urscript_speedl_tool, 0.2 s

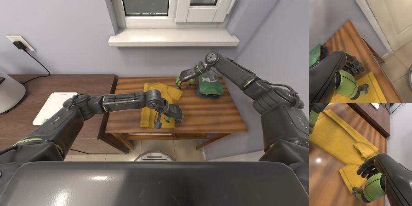R 185 516 444, 0 100 0, -100 0 3, 31, tips 15 24 124, 21 70 125, 4 70 126, -12 71 122, -28 73 110. L 99 550 228, 0 100 0, -100 0 2, 31, tips 15 -24 124, 21 -70 125, 4 -70 125, -12 -71 122, -28 -73 110. Base. Head 0 57. Camera 595, 0 84 54, 100 0 0

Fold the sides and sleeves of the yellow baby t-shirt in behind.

speedl(in_tool([-0.013, 0.003, 0.045, -0.05, 0.01, 0.00]), a=5) # right
rq_move(171) # right
set_thumb([0.000, 0.000, 0.000]) # right
set_index([0.000, 0.000, 0.000]) # right
set_middle([0.000, 0.000, 0.000]) # right
set_ring([0.000, 0.000, 0.000]) # right
set_little([0.000, 0.000, 0.000]) # right
speedl(in_tool([0.000, -0.005, 0.017, 0.00, 0.00, 0.00]), a=5) # left
rq_move(171) # left
set_thumb([0.000, 0.000, 0.000]) # left
set_index([0.000, 0.000, 0.000]) # left
set_middle([0.000, 0.000, 0.000]) # left
set_ring([0.000, 0.000, 0.000]) # left
set_little([0.000, 0.000, 0.000]) # left
set_base([0.000, 0.000, 0.00])
set_head([0.00, 0.00])
